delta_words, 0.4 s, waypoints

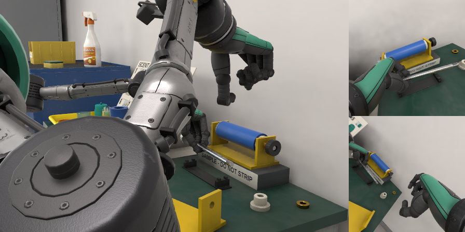R 112 93 599, 21 95 22, 66 -30 69, 23, tips 16 21 107, 16 73 108, 6 43 74, -10 40 66, -22 39 59. L 67 270 899, 28 92 -27, -86 12 -49, 0, tips 15 -39 124, 21 -54 126, 4 -52 124, -12 -48 121, -28 -59 109. Base. Camera 342, 0 20 98, 100 0 0

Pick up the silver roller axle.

R left 17 down 7 away 31 cw 2 close 1t500500500i500500501m500500500r500500500l500500500 L left 3 up 41 away 2 ccw 1 tipright 1t503491497i499509496m500500501r501500500l500500500
